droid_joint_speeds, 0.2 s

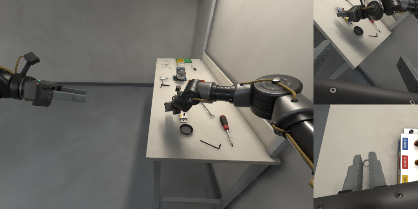R joints 95 12 -111 77 -43 -24 -43, 738 -58 56, 66 19 -73, 27 -96 0, 11. L joints 62 68 -23 122 -61 26 -65, 475 259 314, 35 -85 -40, -79 -49 37, 110. Torso joints 683. Camera 137 4 543, 79 3 -61, 4 -100 0

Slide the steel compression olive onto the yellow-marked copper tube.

[0.14, 0.30, 0.07, 0.32, -0.33, 0.10, 0.18, 1.00, 0.01, -0.01, -0.01, 0.00, -0.01, -0.01, 0.01, 0.00, 0.000]
